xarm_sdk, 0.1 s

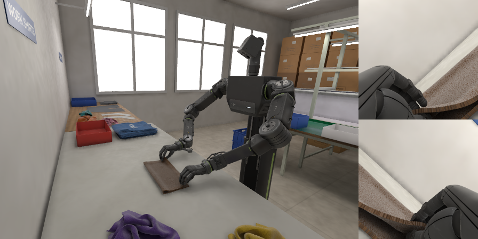R 587 -145 26, 61 3 -79, 79 3 62, 1, tips 12 32 105, 18 45 106, 3 46 106, -11 45 102, -23 47 92. L 599 108 27, 61 -8 -79, -78 10 -62, 10, tips 13 -29 104, 18 -51 105, 4 -52 105, -10 -52 102, -23 -53 92. Base. Camera 987 729 514, -49 -84 -24, -87 49 3
right.set_servo_cartesian([586.7, -144.7, 25.8, 142.0, 0.0, 92.4])
right.set_gripper_position(8)
right.move_thumb(11.9, 32.3, 105.0)
right.move_index(18.3, 45.4, 106.0)
right.move_middle(3.4, 45.9, 105.7)
right.move_ring(-10.6, 45.5, 102.4)
right.move_little(-23.2, 46.9, 92.0)
left.set_servo_cartesian([598.7, 108.3, 26.7, -141.9, 0.0, -97.5])
left.set_gripper_position(101)
left.move_thumb(13.3, -29.3, 103.9)
left.move_index(17.7, -51.4, 105.3)
left.move_middle(3.6, -51.7, 105.2)
left.move_ring(-10.5, -51.7, 102.2)
left.move_little(-23.3, -52.7, 91.9)
base.move(0.0, 0.0, 0.0)

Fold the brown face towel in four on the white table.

right.set_servo_cartesian([585.4, -144.3, 28.9, 142.0, 0.0, 92.4])
right.set_gripper_position(51)
right.move_thumb(12.9, 32.3, 104.0)
right.move_index(17.3, 48.4, 105.0)
right.move_middle(3.4, 47.9, 104.7)
right.move_ring(-10.6, 47.5, 102.4)
right.move_little(-23.2, 48.9, 92.0)
left.set_servo_cartesian([598.7, 108.0, 29.9, -141.9, 0.0, -97.5])
left.set_gripper_position(210)
left.move_thumb(12.3, -24.3, 104.9)
left.move_index(17.7, -53.4, 105.3)
left.move_middle(3.6, -53.7, 105.2)
left.move_ring(-10.5, -53.7, 102.2)
left.move_little(-23.3, -55.7, 91.9)
base.move(0.0, 0.1, 0.0)
